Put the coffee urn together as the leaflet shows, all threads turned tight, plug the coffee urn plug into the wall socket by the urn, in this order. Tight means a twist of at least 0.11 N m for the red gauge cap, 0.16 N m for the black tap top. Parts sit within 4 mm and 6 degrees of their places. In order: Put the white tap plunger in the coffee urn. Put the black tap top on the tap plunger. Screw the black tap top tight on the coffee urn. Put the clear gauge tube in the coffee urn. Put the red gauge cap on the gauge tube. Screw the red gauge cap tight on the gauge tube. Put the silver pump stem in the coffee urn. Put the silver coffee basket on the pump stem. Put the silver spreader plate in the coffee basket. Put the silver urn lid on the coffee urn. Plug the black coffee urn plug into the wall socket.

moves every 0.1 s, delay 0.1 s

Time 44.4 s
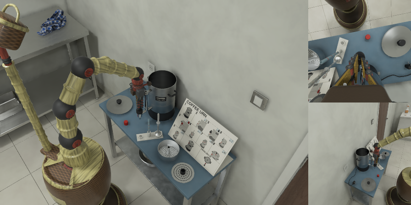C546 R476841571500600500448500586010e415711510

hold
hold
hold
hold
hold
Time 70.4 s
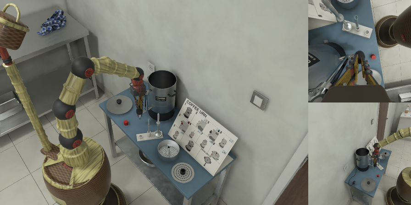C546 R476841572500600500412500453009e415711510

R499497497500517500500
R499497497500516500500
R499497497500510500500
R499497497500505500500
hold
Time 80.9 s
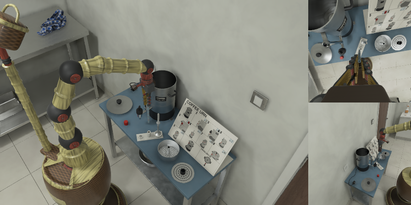C546 R492805547501600500553500415008e407704494

R496447527500495500500
R495448530500494500500
R495451533500493500500
R495454536500493500500
R494458539500493501500
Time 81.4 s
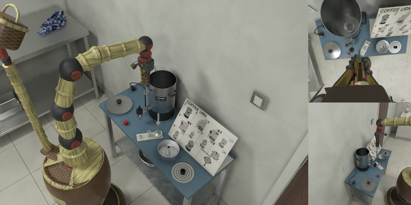C546 R490778562501600500561499421008e407702497

R494465539500493501500
R495480533501494500500
R497495523501496500500
R498501511
hold
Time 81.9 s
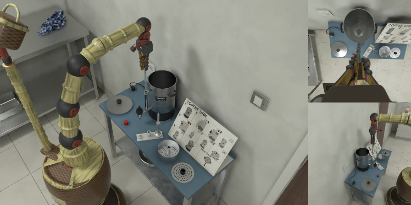C546 R488764580500600499569499428008e412705507

hold
R499499499
R499499500500499500500
hold
R500502499
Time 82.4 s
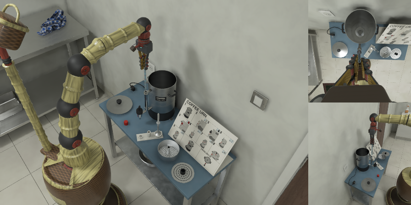C546 R488765581500600500570500428008e413705507

R500507500
R500511500
R500512500
R500509499
hold
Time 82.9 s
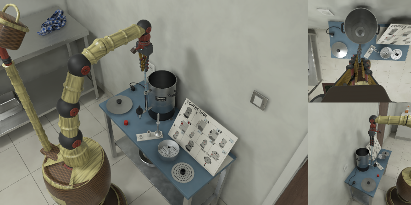C546 R488769581500600500570500429008e413705507

hold
hold
hold
R500509499
R499520499
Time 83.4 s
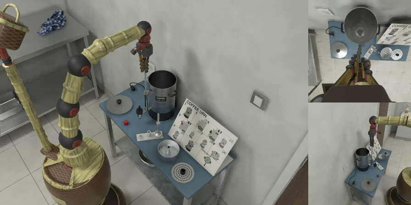C546 R488771581500600500570500429008e413705507

R499531499
R500536499
R500540499
R499541498
R499540498
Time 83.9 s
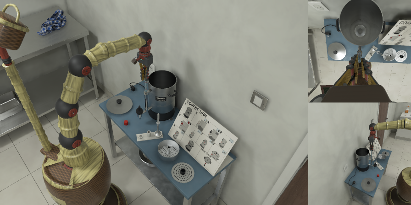C546 R488789581500600500570500429008e413706508

R499538499
R500531499
R500523499
R499517499
R499514499
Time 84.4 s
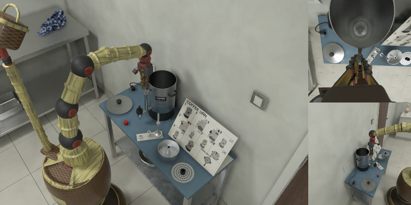C546 R488807581500600500570500429008e416708510

R499508499
hold
hold
hold
R499498499500500500517
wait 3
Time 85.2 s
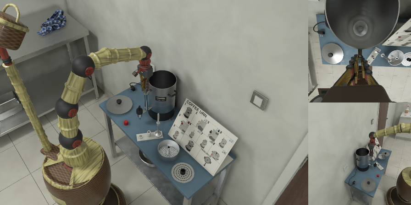C546 R488810581500600500570500429008e416709511

hold
hold
R500499499
hold
hold
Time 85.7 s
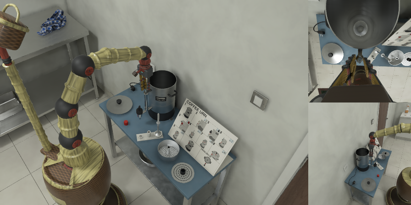C546 R488810581500600500570500429026e416709511

hold
R499489499
R495481498501500499530
R481485494503498498500
R465499490504496496500
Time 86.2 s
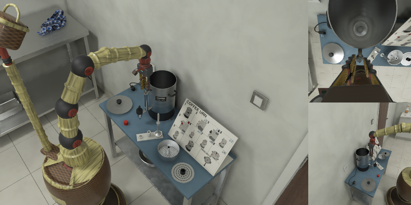C546 R488807581501600500570500429026e415708509

R458516489507495493500
R460529490510495491500e468491470
R465538490511495491500e474494474
R469541491510495492500e481498480
R473544492506496495500e491503491
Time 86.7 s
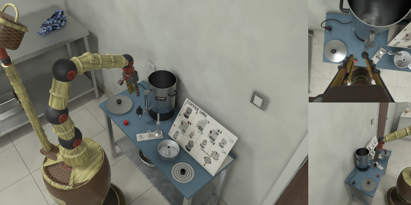C546 R469816577513598514575499434045e398703495

R475546493503496499500e501505504
R479549493498497503500
R482550493494497505500
R485551494490497508500
R488551495489498509500
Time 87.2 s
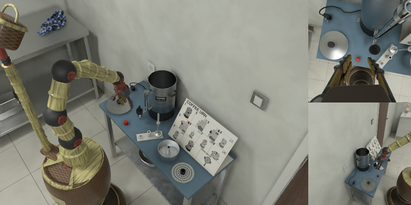C546 R456842573513598516579499439056e399706498

R491550496490499508500
R493547496492499506500
R496536497495499504500
R498525498
R500512498
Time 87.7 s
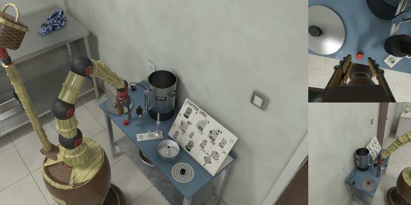C546 R452867572500600500581500441056e413716519

hold
hold
R500498499
hold
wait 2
R501499499
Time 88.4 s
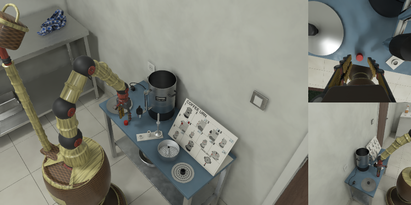C546 R452871572500600500581500442056e414717521

hold
hold
hold
R499508498
R498517497500500500490
R498521497
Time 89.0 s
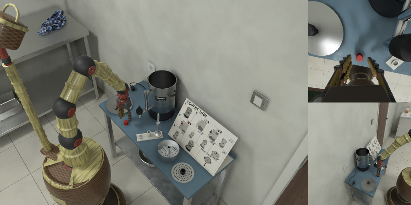C546 R452872572500600500581500441056e415718521

R499518499
R500510499
hold
hold
R500498499500500500460
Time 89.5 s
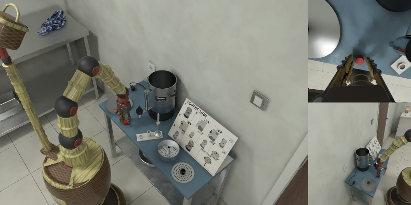C546 R451880571500600500581500441046e418722526

R500499499500500500460
R500499499500500500460
R500499499500500500465
R500498499
hold
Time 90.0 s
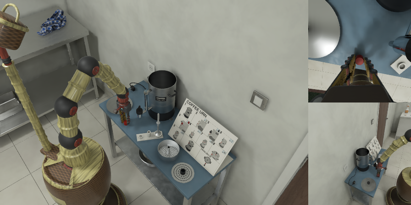C546 R451880571500600499581499441029e418722526

hold
hold
hold
hold
R500489499500498500500
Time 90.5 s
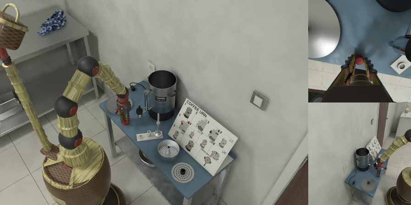C546 R451880571500600499581499441029e418722526

R500478499500494500500
R501463499501484500500
R502453499500473500500
R503446500500463501500
R505445501499456501500
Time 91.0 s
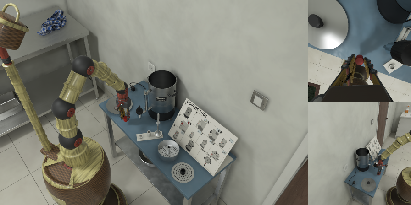C546 R451867571501600500592499461029e412715518

R507445501499451500500
R509447502499448500500
R510448502499448500500
R512450503499448501500
R515451504500447500500
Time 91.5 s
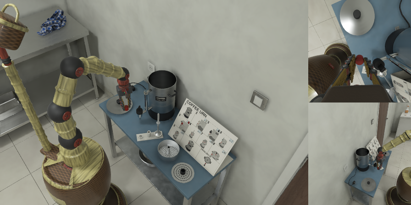C546 R455839572500600500589500545029e404707505

R518453504500447500500
R521453504499448500500
R525453506499449500500
R531456508499450500500
R536459509500454500500
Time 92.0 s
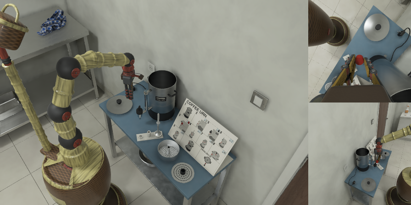C546 R465815575500600500516500599029e403704501

R540467510500460500500
R542475510500467500500
R535488508500477500500
R525498506500486500500
R513501503500494499500
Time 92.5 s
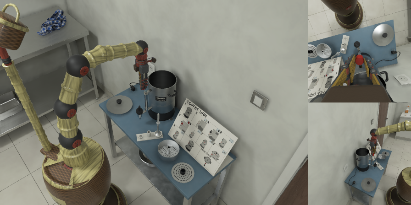C546 R484800580499600500451500587029e412706508

hold
hold
hold
R500499499
hold
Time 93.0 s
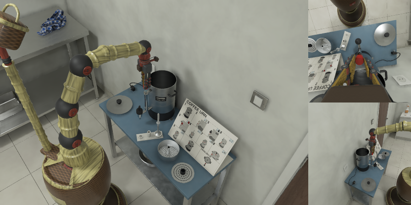C546 R488800581500600500447500585029e414707509

hold
R500499499
hold
hold
R500504499
R500509498
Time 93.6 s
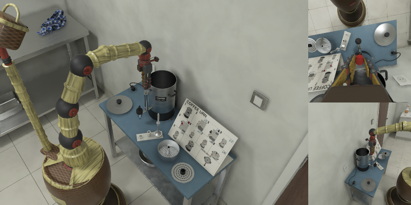C546 R488801581500600500447500585029e415707509

R500512498
R500512499
R499512499
R499511499
R499506499
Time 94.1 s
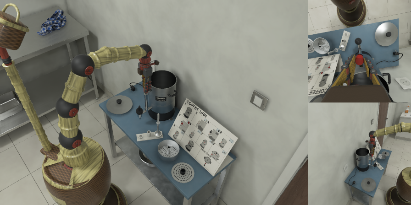C546 R488808581500600499447500585029e416708510

hold
hold
R500500499500523500500
R500500499500546499500
R500500499500557499500
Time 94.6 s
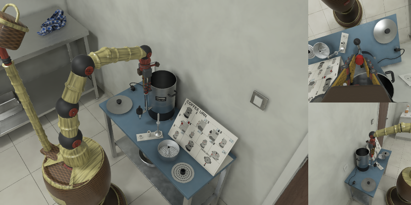C546 R488809581500600500466500594029e416708511

R500500499500558500500
R500500499500559500500
R500500499500559499500
R500500499500559499500
R500500499500558500500
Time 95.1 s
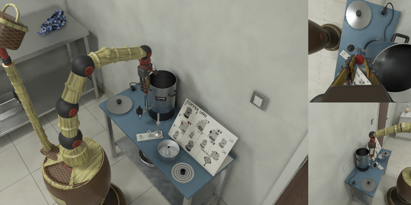C546 R488809581500600500564500577029e416708511

R500500499501558500500
R500500499501559499500
R500500499500559499500
R500500499500559499500
R500500499500559499500
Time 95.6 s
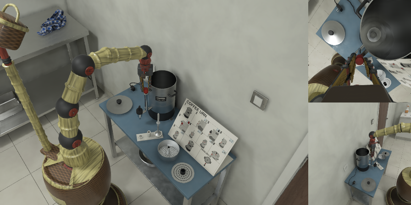C546 R488809581500600500598500483029e416709511

R500500499500559499500
R500500499500558499500
R501500499500558499500
R501500499500559499500
R501500499500559499500
